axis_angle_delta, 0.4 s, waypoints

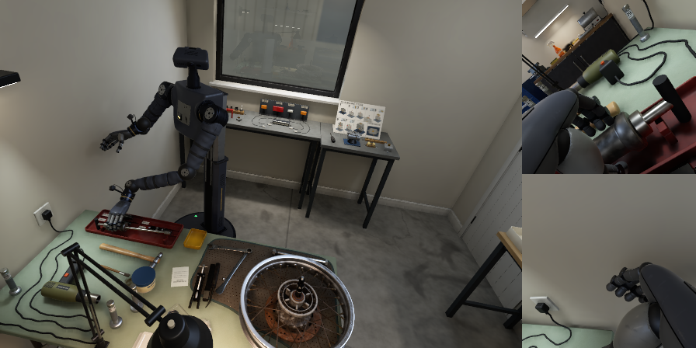R 496 -133 344, 71 41 -57, 50 -87 0, 78, tips 15 0 124, 21 93 126, 4 93 125, -12 94 122, -28 95 107. L 629 114 43, 32 20 -93, -77 -51 -38, 49, tips 15 -15 124, 21 -78 125, 4 -80 125, -13 -78 122, -27 -81 109. Base. Camera 981 1347 1157, -64 -54 -54, -69 71 11

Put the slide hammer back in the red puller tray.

right position: 0.0 0.1 0.0; rotation: -0.93 -0.12 0.36 0.1; gripper: 7.8; thumb: 0.0 -0.1 0.0; index: 0.0 0.0 0.0; middle: 0.0 0.0 0.0; ring: 0.0 0.0 0.0; little: 0.0 0.0 0.0
left position: 0.0 0.0 0.0; rotation: 0.57 -0.82 0.00 3.0; gripper: 3.8; thumb: 0.0 -0.5 0.0; index: 0.0 0.5 0.0; middle: 0.0 0.6 0.0; ring: 0.0 0.5 0.0; little: 0.0 0.6 0.0
